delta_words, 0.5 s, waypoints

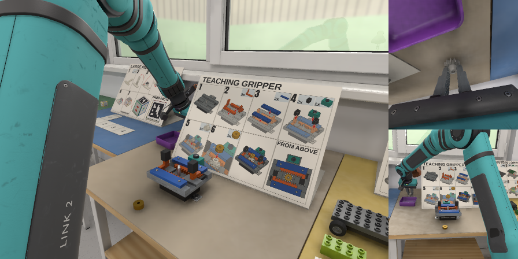R 0 325 888, 38 87 31, -63 0 77, 16. Camera 351, 0 35 94, 100 1 0

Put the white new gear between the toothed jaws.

R left 28 up 33 near 36 tipnear 6 ccw 4 tipright 4 close 16
